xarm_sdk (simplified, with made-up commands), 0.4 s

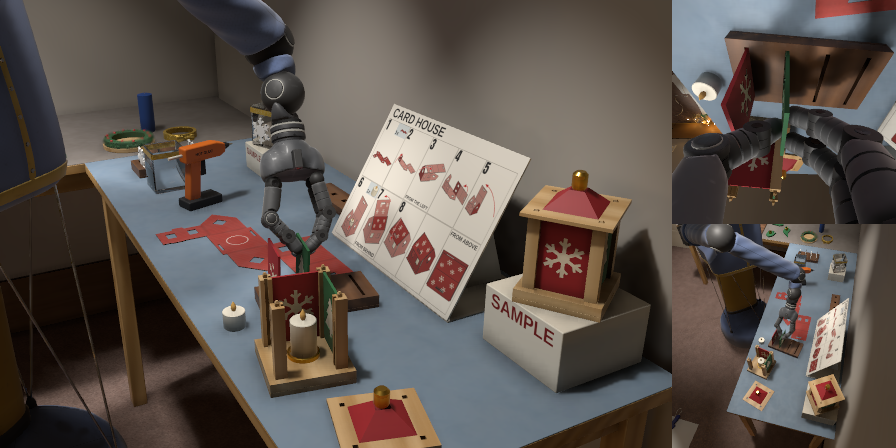R 778 42 117, 31 -40 -87, 76 65 -3, 0, tips 0 -11 176, 15 10 177, -15 10 178. Base. Camera 1301 -1001 644, -37 84 -39, 92 40 -1
arm.set_servo_cartesian([777.8, 41.6, 117.1, -177.8, 30.0, 132.0])
arm.set_gripper_position(0)
arm.move_thumb(0.0, -11.2, 176.0)
arm.move_index(15.2, 10.5, 177.4)
arm.move_middle(-15.2, 10.2, 177.9)
base.move(0.0, 0.0, 0.0)

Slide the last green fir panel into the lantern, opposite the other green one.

arm.set_servo_cartesian([778.9, 35.9, 161.1, -177.7, 30.0, 132.0])
arm.move_thumb(0.0, -0.3, 170.9)
arm.move_index(15.2, 3.1, 174.2)
arm.move_middle(-15.2, 1.7, 174.4)
